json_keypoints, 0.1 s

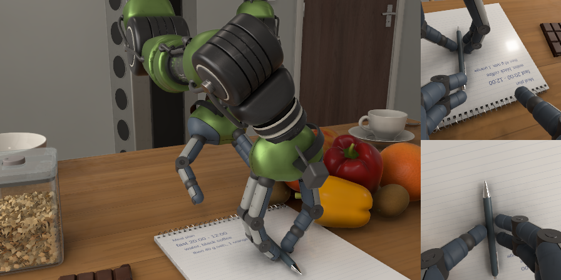R 684 -409 25, -2 -5 -100, -39 -92 5, 9, tips 0 -13 146, 12 13 147, -12 13 147. L 574 -398 55, 56 -45 -69, -62 -78 0, 55, tips 0 37 145, 12 -35 146, -12 -35 146. Camera 997 -817 303, -70 66 -28, 68 73 -1
{"right": {"points": [686.5, -402.9, 144.5, 689.4, -395.2, 23.9, 677.7, -422.2, 25.5], "thumb": [0.0, -13.4, 145.5], "index": [11.5, 13.1, 146.8], "middle": [-11.5, 13.1, 146.8]}, "left": {"points": [506.7, -343.9, 138.4, 551.0, -427.0, 55.0, 597.6, -368.3, 54.9], "thumb": [0.0, 36.7, 145.4], "index": [11.5, -35.3, 146.5], "middle": [-11.5, -35.3, 146.5]}}

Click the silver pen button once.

{"right": {"points": [686.5, -403.2, 141.1, 687.5, -399.9, 20.8, 679.6, -418.2, 21.9], "thumb": [0.0, -8.4, 145.6], "index": [11.5, 8.2, 146.8], "middle": [-11.5, 8.2, 146.8]}, "left": {"points": [505.7, -346.4, 123.9, 550.2, -429.4, 40.6, 596.7, -370.3, 40.5], "thumb": [0.0, 36.8, 145.7], "index": [11.5, -35.3, 146.6], "middle": [-11.5, -35.3, 146.6]}}
